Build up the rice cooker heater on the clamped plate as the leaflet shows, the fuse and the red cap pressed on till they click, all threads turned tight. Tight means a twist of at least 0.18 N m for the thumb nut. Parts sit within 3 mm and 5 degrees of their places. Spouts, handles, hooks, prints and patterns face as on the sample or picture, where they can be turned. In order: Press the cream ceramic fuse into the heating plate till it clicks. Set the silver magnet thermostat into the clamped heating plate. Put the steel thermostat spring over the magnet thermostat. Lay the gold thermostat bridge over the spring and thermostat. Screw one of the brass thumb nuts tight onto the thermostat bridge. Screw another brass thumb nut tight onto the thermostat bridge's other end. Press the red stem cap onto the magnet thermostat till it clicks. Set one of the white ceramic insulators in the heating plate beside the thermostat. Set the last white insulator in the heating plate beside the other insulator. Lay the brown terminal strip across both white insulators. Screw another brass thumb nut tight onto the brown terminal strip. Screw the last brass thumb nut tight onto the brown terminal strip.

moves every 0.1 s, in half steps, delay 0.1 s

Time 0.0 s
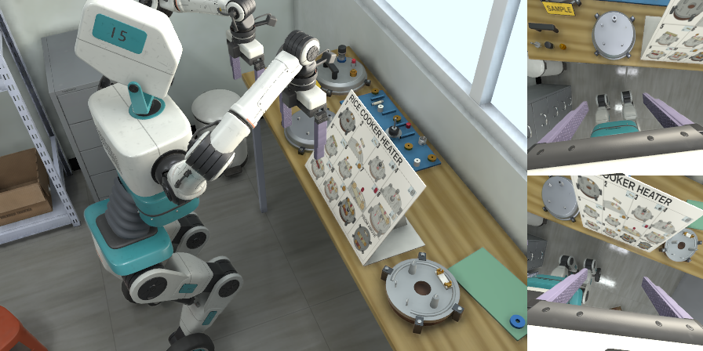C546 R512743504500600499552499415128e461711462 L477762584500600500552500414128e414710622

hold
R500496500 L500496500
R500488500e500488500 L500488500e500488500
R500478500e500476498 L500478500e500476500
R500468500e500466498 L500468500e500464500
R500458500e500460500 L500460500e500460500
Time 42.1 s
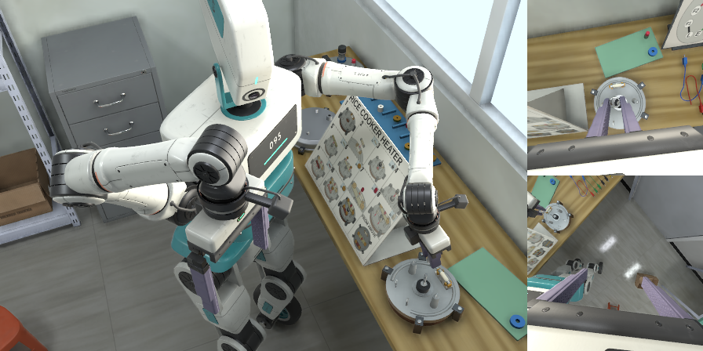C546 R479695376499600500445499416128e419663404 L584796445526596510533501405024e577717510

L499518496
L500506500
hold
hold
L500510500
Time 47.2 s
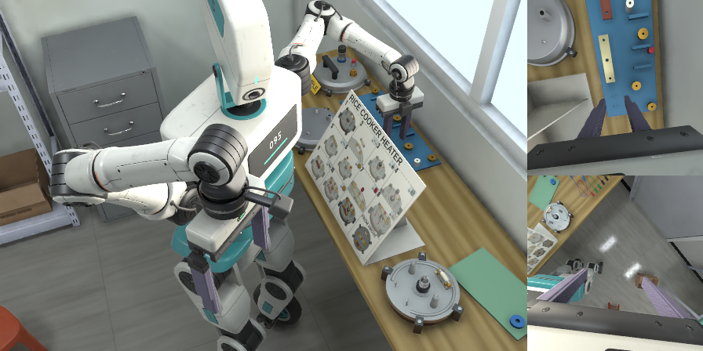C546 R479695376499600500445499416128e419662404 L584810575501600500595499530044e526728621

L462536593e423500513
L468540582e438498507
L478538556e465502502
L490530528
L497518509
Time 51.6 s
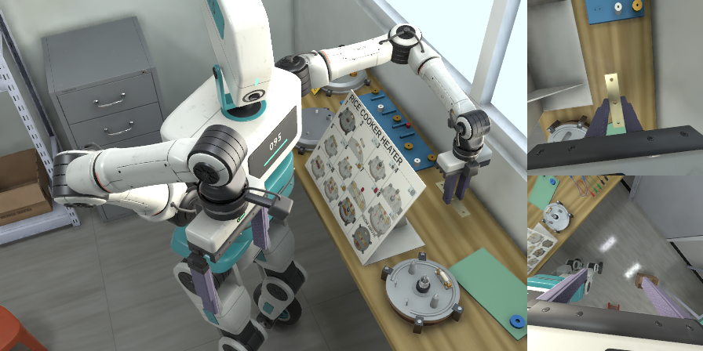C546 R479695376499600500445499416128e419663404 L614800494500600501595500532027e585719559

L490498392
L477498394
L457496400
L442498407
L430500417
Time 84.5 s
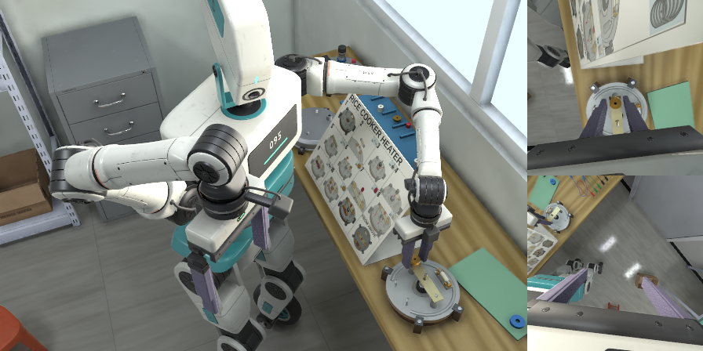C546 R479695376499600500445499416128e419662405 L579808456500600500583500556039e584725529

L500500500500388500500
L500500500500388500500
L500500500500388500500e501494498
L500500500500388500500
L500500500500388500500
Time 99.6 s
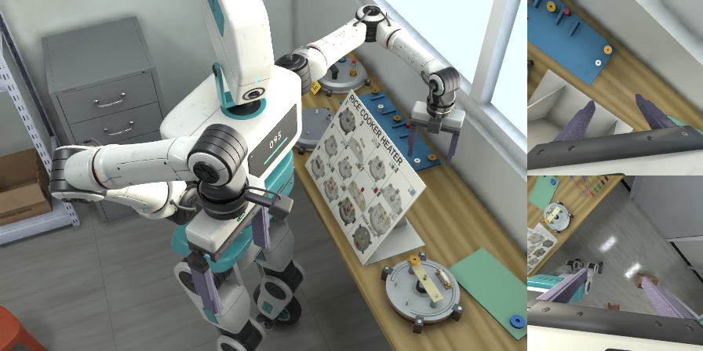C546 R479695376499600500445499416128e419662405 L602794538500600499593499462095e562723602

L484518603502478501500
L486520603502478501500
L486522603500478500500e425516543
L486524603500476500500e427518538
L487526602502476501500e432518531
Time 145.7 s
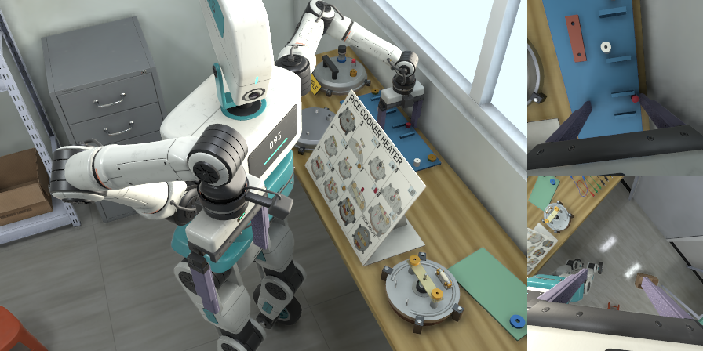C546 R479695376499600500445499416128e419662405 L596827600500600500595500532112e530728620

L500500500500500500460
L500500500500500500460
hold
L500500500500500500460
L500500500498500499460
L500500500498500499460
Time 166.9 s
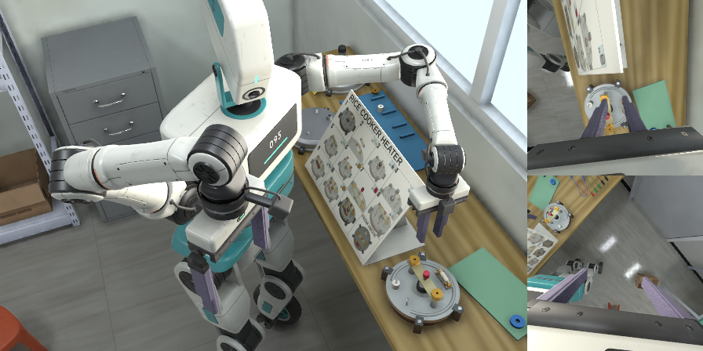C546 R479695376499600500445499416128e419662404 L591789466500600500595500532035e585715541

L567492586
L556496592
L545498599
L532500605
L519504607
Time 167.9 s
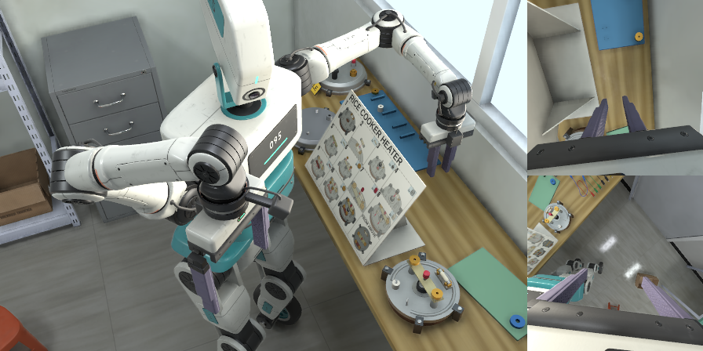C546 R479695376499600500445499416128e419662404 L603790522500600499595500532035e571720591

L467516603
L465516602
L465516602
L465518602
L465520604e406526554
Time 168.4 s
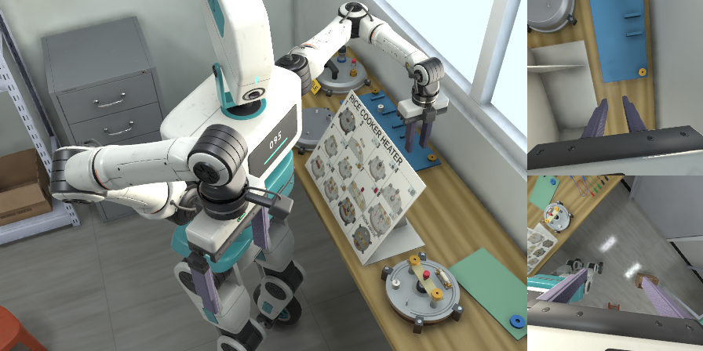C546 R479695376499600500445499416128e419662404 L594795550501600499595500532035e549725611

L465522604e405528547
L470522602e403524540
L471524604e406516530
L475524604e413510522
L479524605e425508513
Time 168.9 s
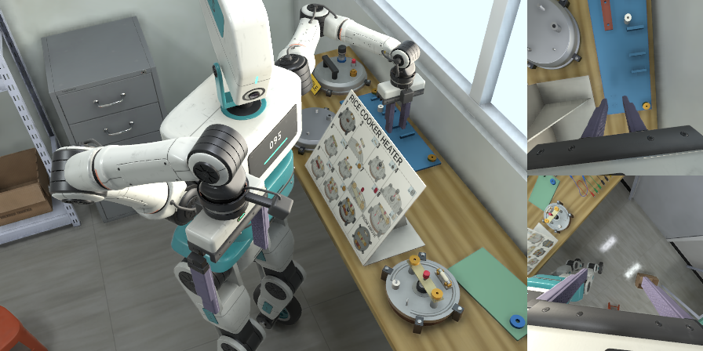C546 R479695376499600500445499416128e419662405 L585801579500600499595500532035e523731621

L481526606e433506508
L487528606e446506504
L494530604e461506501
L501532604e477504500
L510534603e494504500
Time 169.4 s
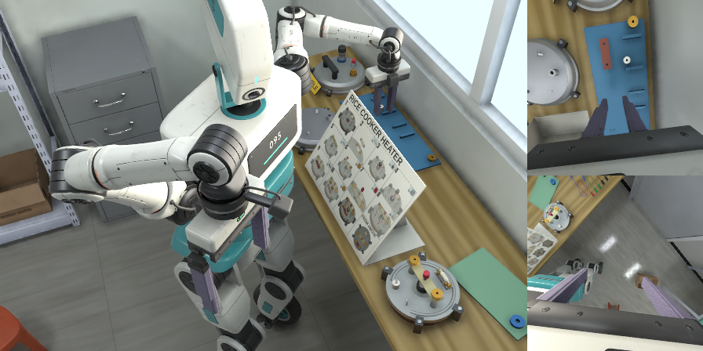C546 R479695376499600500445499416128e419662404 L583809608500600499595500532035e509733623

L514538598e509508499
L518538587
L514532560
L509526533
L504514512
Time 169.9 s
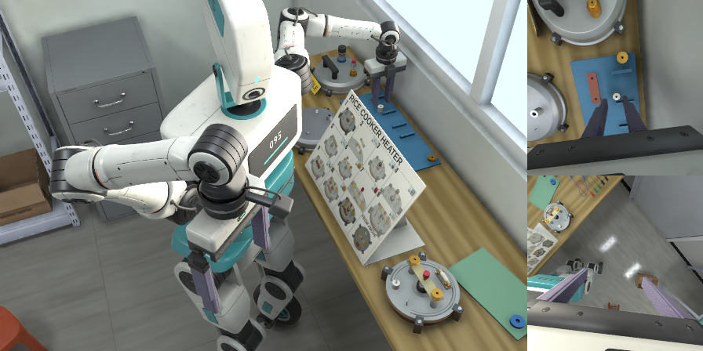C546 R479695376499600500445499416128e419662404 L586818628500600499595500532035e513734622

hold
hold
hold
L502506501
L502516501
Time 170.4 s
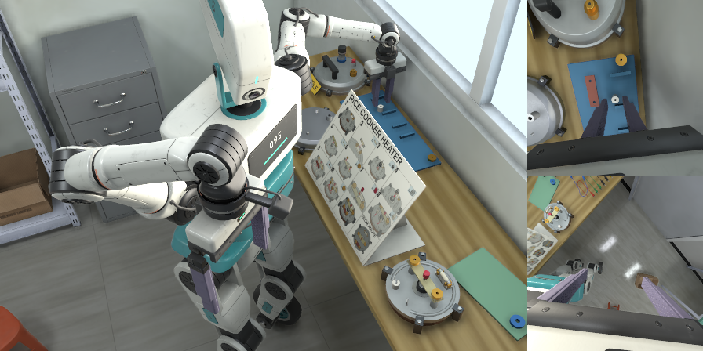C546 R479695376499600500445499416128e419662404 L586819628500600500595500532035e513734622

L501524498
L500528500
L500522500e507512498
L500514500
L498508499
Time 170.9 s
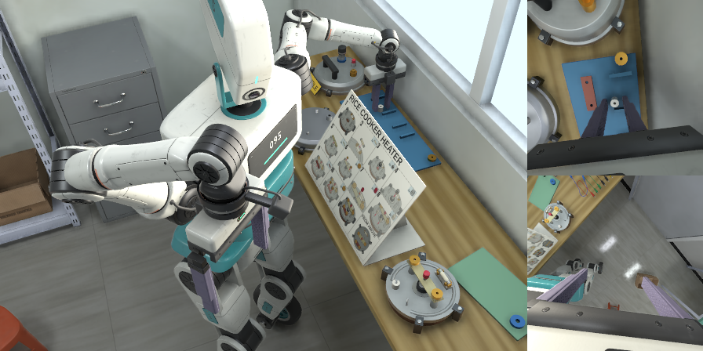C546 R479695376499600500445499416128e419662404 L586825628500600500595500532035e514736622

hold
L500500500
hold
L500500500500500500479
hold
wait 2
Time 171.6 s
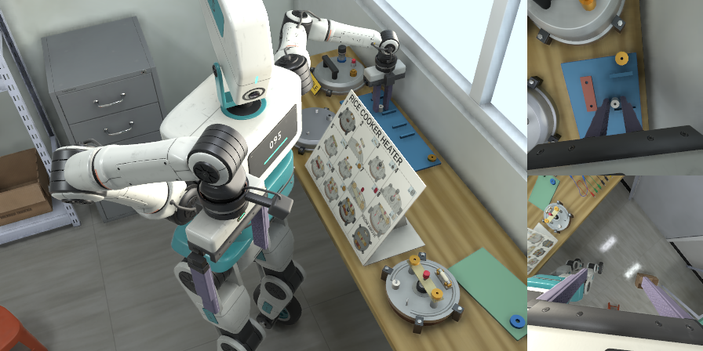C546 R479695376499600500445499416128e419662404 L586825628500600500595500532018e514736622

hold
hold
L500500500500500500495
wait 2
L500484500
L502466494
L504448470
L510436444e499488502
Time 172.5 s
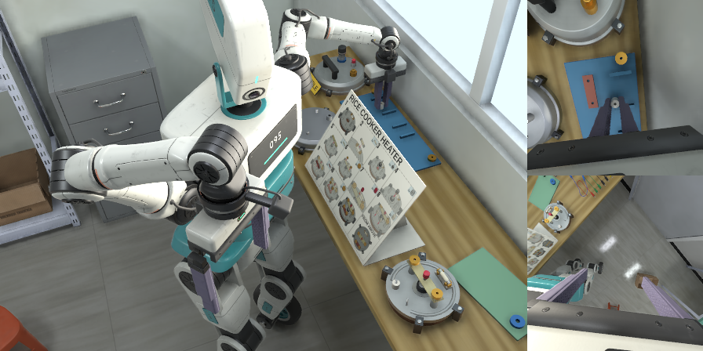C546 R479695376499600500445499416128e419662404 L587819625500600500595500532018e513734622

L513438422e506496500
L516448408
L519458400
L518464398
L516468395e550498492
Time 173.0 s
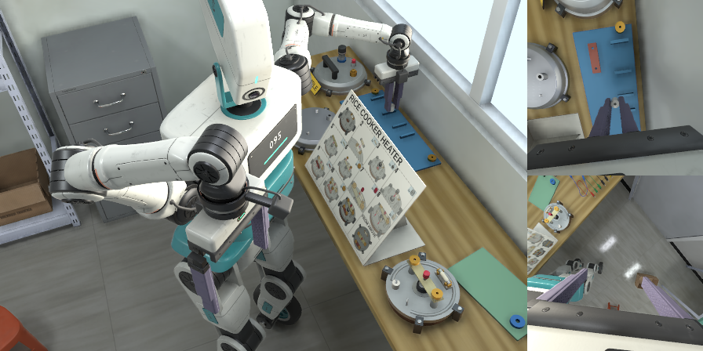C546 R479695376499600500445499416128e419662404 L591805600500600501595500532018e519731622

L517470393e555500490
L519472394
L519474394
L520478392
L518480392
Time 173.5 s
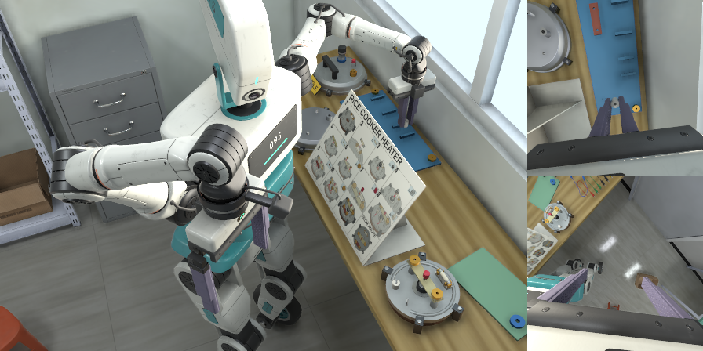C546 R479695376499600500445499416128e419662405 L596797571500600501595500532018e537729617

L517480393
L519482394
L520484392
L520484392
L520484392e573476433
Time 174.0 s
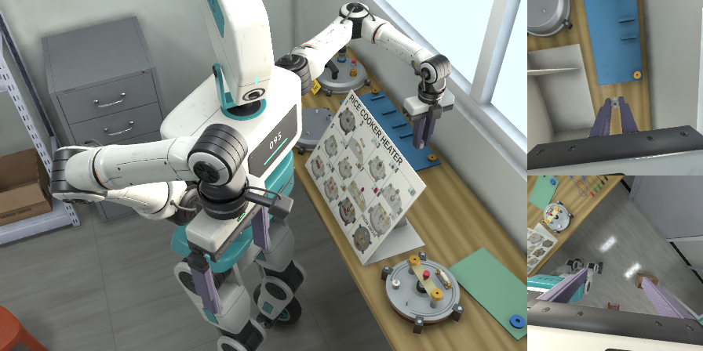C546 R479695376499600500445499416128e419662405 L601793542500600501595500532018e560723604

L518486392e572474424
L518488390e564474421
L516492391e558478415
L512490390
L505492391
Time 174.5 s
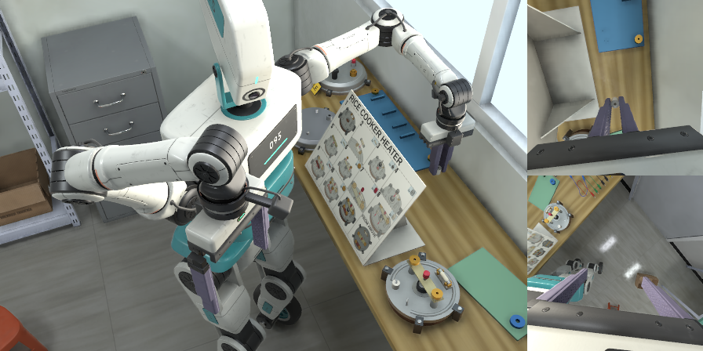C546 R479695376499600500445499416128e419662405 L605790511500600501595500532018e577717581

L499494391
L490496390
L482498390
L477500392
L470500396e509492410
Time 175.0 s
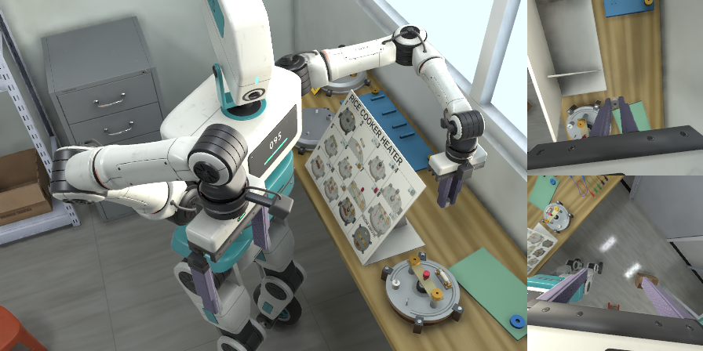C546 R479695376499600500445499416128e419662405 L602789481500600501595500532018e585715554

L461502397e503494410
L453506400e497498408
L447510405e491500412
L441514409
L438520412
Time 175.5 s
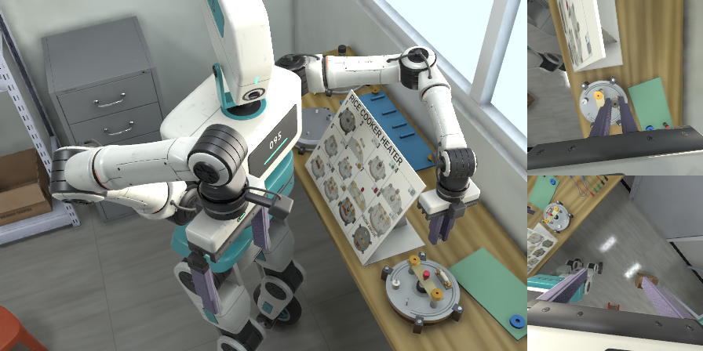C546 R479695376499600500445499416128e419662405 L588791455500600501595500532018e584715529

L437526414
L438536418
L445550427
L455560441
L474552465
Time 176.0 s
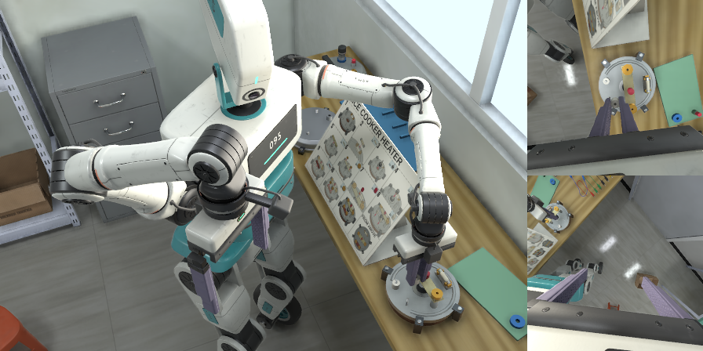C546 R479695376499600500445499416128e419662405 L573802434500600501595500532018e576722507

L490538486
L497520497
hold
hold
L502506501
L502514501
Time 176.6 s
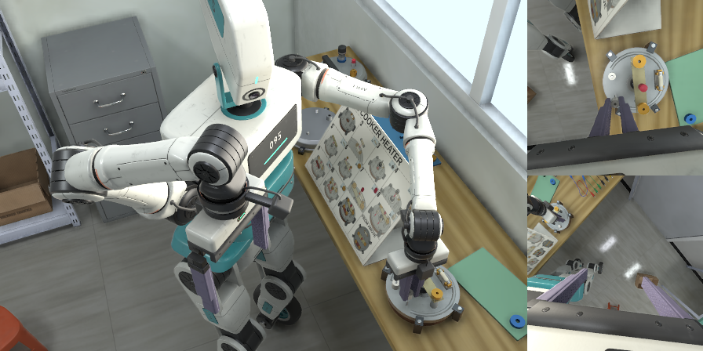C546 R479695376499600500445499416128e419662405 L571808432500600500595500532018e575725505

L500518500
L500514500
L500508500
hold
hold
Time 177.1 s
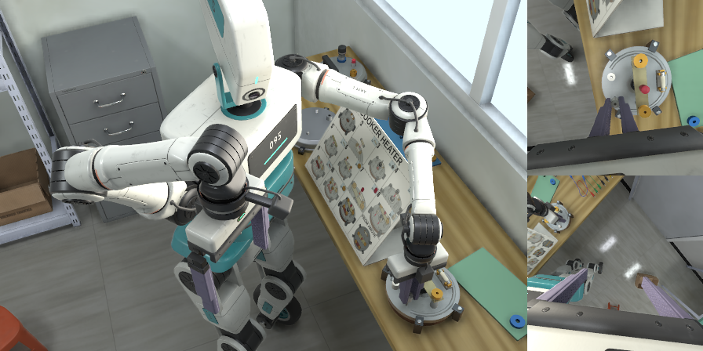C546 R479695376499600500445499416128e419662405 L572811432500600500595500532018e575727505

hold
L500506500
L500516500
L500522500
L500524500
L500522500
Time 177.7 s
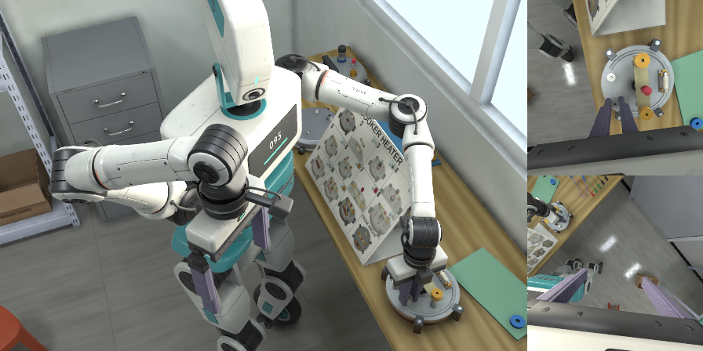C546 R479695376499600500445499416128e419662405 L572815432500600500595500532018e574729505

L500518500
L500510500
L500504500
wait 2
L500500500500500500510
hold
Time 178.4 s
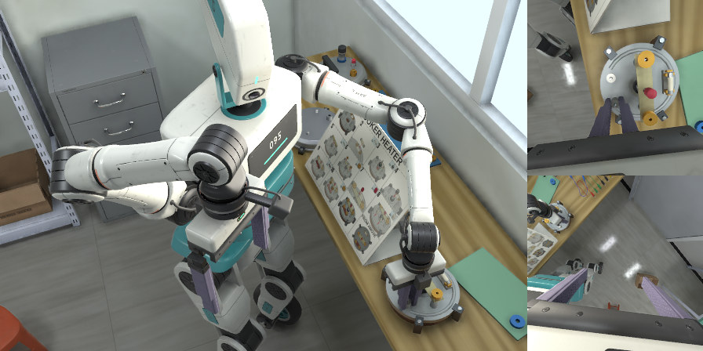C546 R479695376499600500445499416128e419662405 L571818432500600500595500532018e574730504

hold
hold
hold
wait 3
L500484500500500500513
L502466501
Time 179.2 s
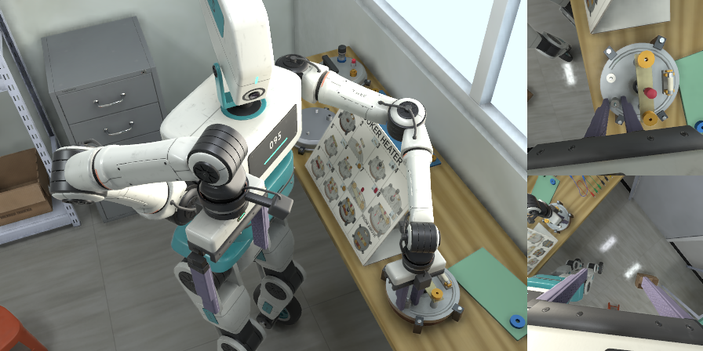C546 R479695376499600500445499416128e419662405 L571818432500600500595500532028e574730504

L506438506
L515418516
L533416533
L549428554
L561444567
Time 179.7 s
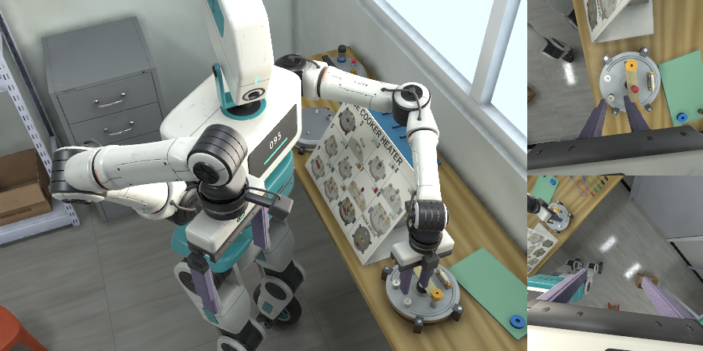C546 R479695376499600500445499416128e419662404 L577799437500600500595500532041e579719514

L567458573
L567468579
L564476587
L556482592e514486586
L548488598e509486588
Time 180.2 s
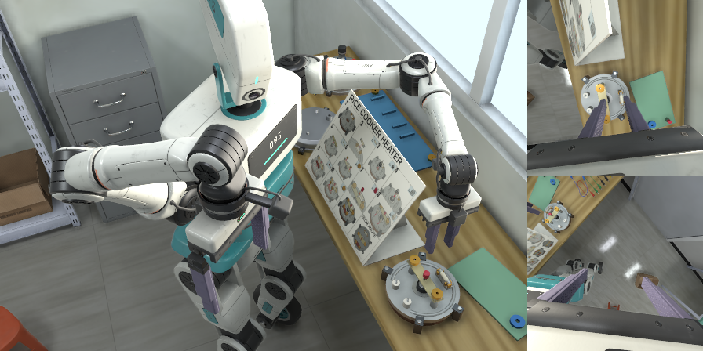C546 R479695376499600500445499416128e419662404 L595789459500600499595500532041e585715536

L538492601
L526494605
L515496607
L508498609
L497502609502502501500
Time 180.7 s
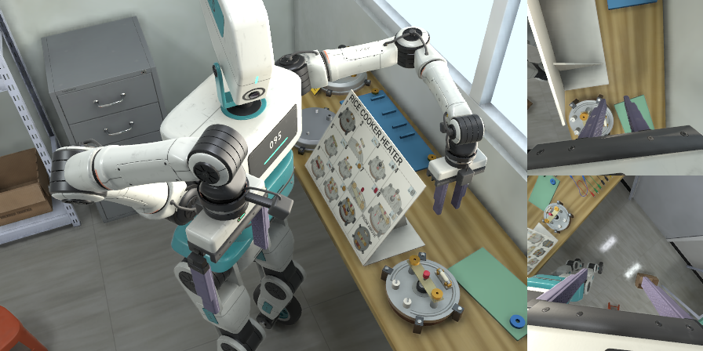C546 R479695376499600500445499416128e419662404 L602787487500600499595500532041e583715563

L489504609
L482506608
L479508607
L477508606
L475510606
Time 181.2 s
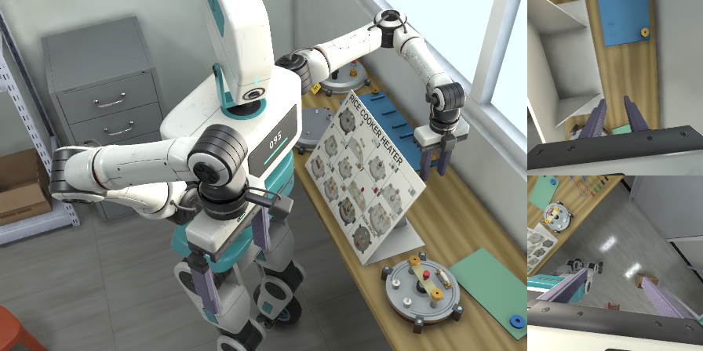C546 R479695376499600500445499416128e419662404 L598789517500600500595500531041e571719591

L472512607
L472512607
L475514606
L475516606
L473516605e404532555
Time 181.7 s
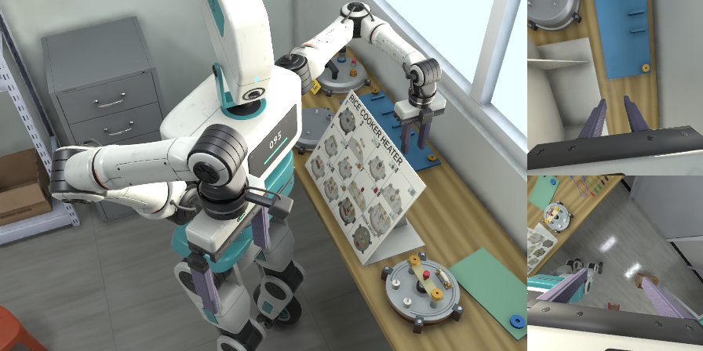C546 R479695376499600500445499416128e419662404 L591792546500600499595500531041e548726612

L473518605
L475520604
L475522606
L475522606e410518519
L473524605e415516512
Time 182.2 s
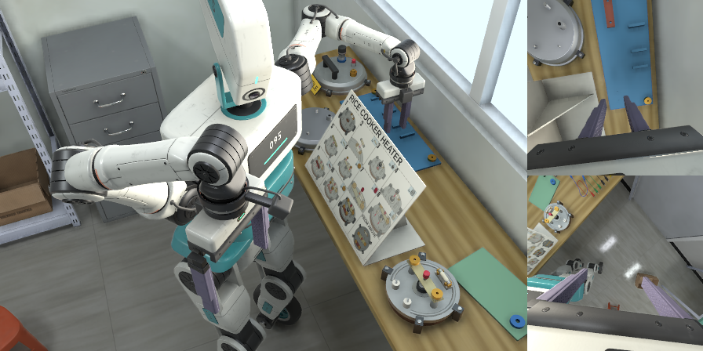C546 R479695376499600500445499416128e419662405 L584797575500600500595500531041e521733622

L474526603e423510506
L476526602e431506503
L476530602e439506499
L476534602e446504497
L477536600e459506496
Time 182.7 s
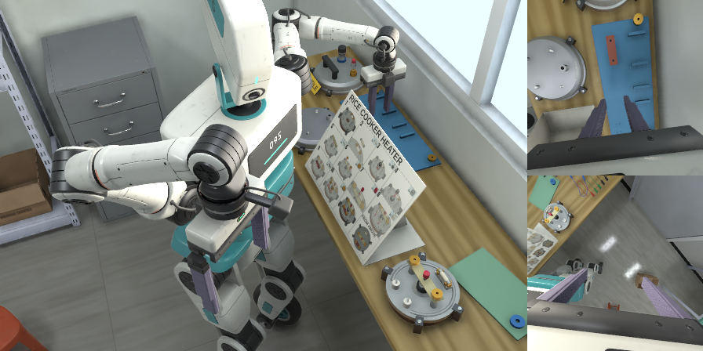C546 R479695376499600500445499416128e419662404 L577805604500600500595500531041e503735622

L476540597e465504496
L476548589500502500500e476508496
L480552578e484510496
L488546551e494510498
L495534526e501510498
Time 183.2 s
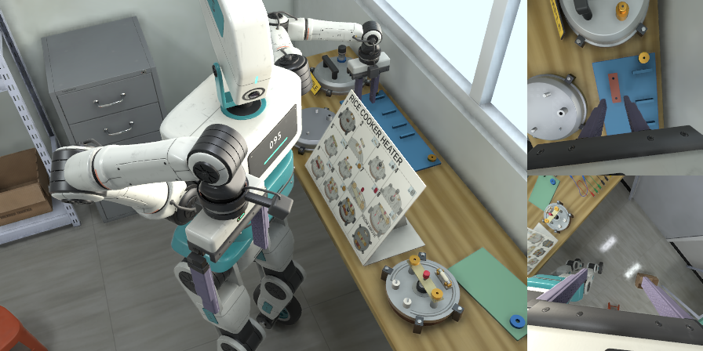C546 R479695376499600500445499416128e419662405 L571818627500600499595500530041e497737621

L499518508
hold
hold
hold
L500512500
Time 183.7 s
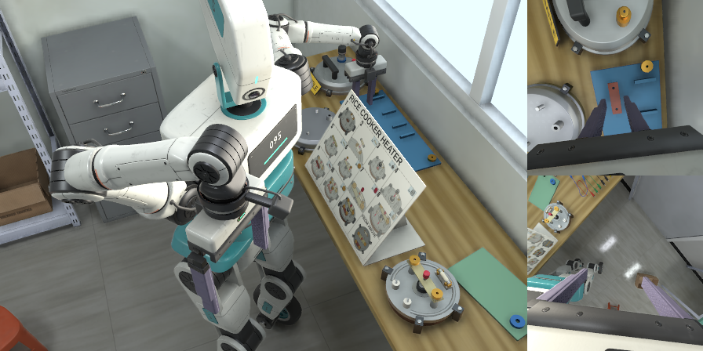C546 R479695376499600500445499416128e419662404 L571821629500600499595500530041e497738621

L500526500
L502530501
L500524500502500501500
L500512500
hold
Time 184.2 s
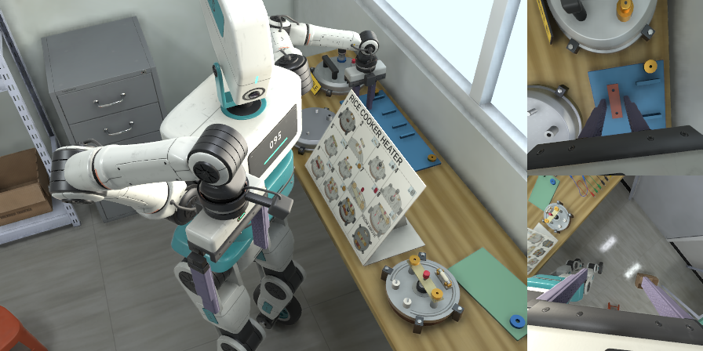C546 R479695376499600500445499416128e419662404 L570827629500600500595500530041e499739621

hold
L500500500500500500480
hold
hold
hold
hold
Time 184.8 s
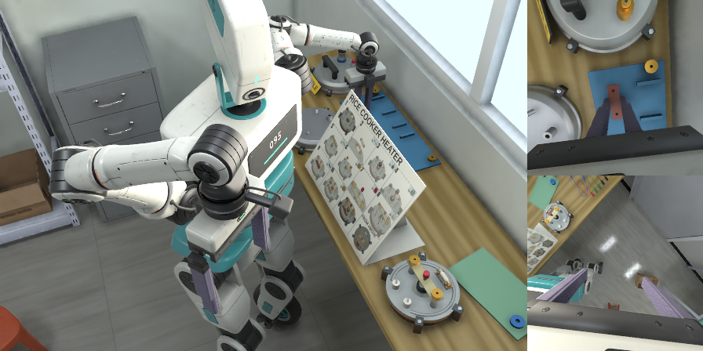C546 R479695376499600500445499416128e419662404 L570827629500600500595500530025e499739621

hold
L500500500500500500496
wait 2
L503488492e496504499
L506474483
L513460458
L517452434
L523452417e518492504
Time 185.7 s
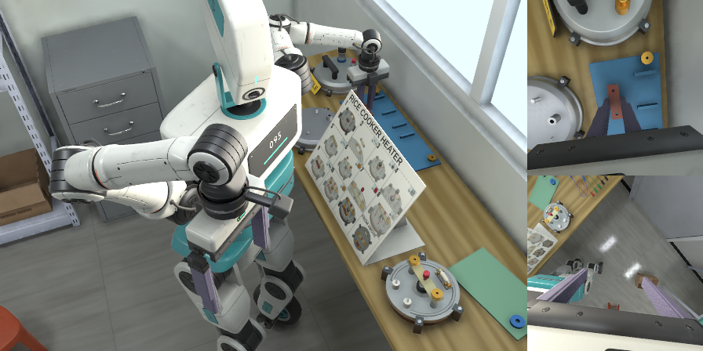C546 R479695376499600500445499416128e419662404 L573819621500600501595500530025e499737621

L524456409e526498503
L526460403e537500503
L529464402498498499500
L529466402
L527468401
